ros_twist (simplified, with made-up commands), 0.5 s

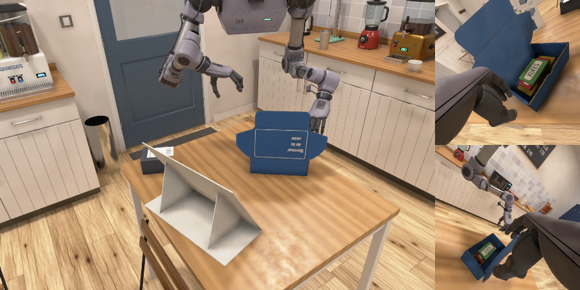R 331 -159 362, -2 26 -97, -6 96 26, 70, tips 15 5 124, 24 89 125, 5 89 125, -15 89 122, -37 88 109. L 330 210 148, 0 0 -100, -77 64 0, 26, tips 15 -26 124, 22 -67 125, 5 -67 125, -13 -68 122, -33 -69 109. Base. Camera 1483 -337 810, -85 9 -51, 13 99 -4

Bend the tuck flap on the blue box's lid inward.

right_twist: {linear: {x: 0.000, y: 0.000, z: 0.000}, angular: {x: 0.00, y: 0.00, z: 0.00}}
right_gripper: {position: 0.069}
right_thumb: {thumb_x: 0.000, thumb_y: 0.000, thumb_z: 0.000}
right_index: {index_x: 0.000, index_y: 0.000, index_z: 0.000}
right_middle: {middle_x: 0.000, middle_y: 0.000, middle_z: 0.000}
right_ring: {ring_x: 0.000, ring_y: 0.000, ring_z: 0.000}
right_little: {little_x: 0.000, little_y: 0.000, little_z: 0.000}
left_twist: {linear: {x: 0.000, y: 0.000, z: 0.000}, angular: {x: 0.00, y: 0.00, z: 0.00}}
left_gripper: {position: 0.026}
left_thumb: {thumb_x: 0.000, thumb_y: 0.000, thumb_z: 0.000}
left_index: {index_x: 0.000, index_y: 0.000, index_z: 0.000}
left_middle: {middle_x: 0.000, middle_y: 0.000, middle_z: 0.000}
left_ring: {ring_x: 0.000, ring_y: 0.000, ring_z: 0.000}
left_little: {little_x: 0.000, little_y: 0.000, little_z: 0.000}
cmd_vel: {linear: {x: -0.003, y: 0.202}, angular: {z: -0.274}}
